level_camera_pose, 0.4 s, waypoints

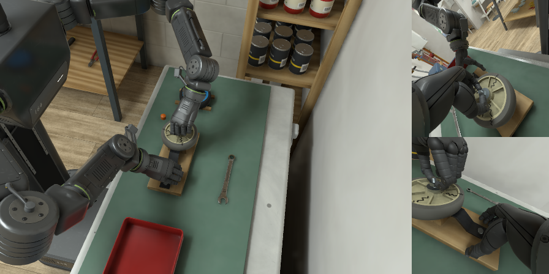R -72 839 521, 9 93 36, 98 -1 -22, 65, tips 12 0 104, 17 78 106, 3 78 105, -11 79 102, -24 80 90. L -35 786 624, 0 100 1, 50 -1 87, 4, tips 15 -26 91, 15 -49 92, 5 -36 62, -8 -34 55, -18 -33 50. Base. Camera 886, 4 79 61, 100 -5 0
R482710380509593536598499478065t500500500i500500500m500500500r500500500l500500500 L491697406500600501550499587004t500500500i500500500m500500500r500500500l500500500 B500500500

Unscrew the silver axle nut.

R482711380507593537598501478065i500500499m500499500r498497501 L492697407500600501481499598000t502487492i503513490m500500496r500500497l500500498
